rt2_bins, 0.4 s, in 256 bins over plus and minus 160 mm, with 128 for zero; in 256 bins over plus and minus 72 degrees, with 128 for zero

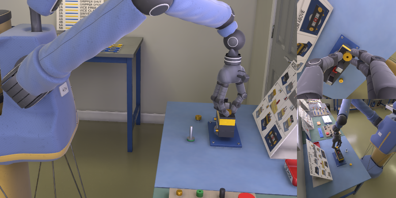R 791 -112 142, 0 0 -100, -90 -44 0, 21, tips 0 -22 176, 15 21 177, -15 21 177. Base. Camera 500 -1492 680, -1 94 -34, 100 1 1

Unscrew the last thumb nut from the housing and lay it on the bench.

0 128 127 129 128 128 53 218 128 127 129 128 128 128 128 129 128 128 128 128
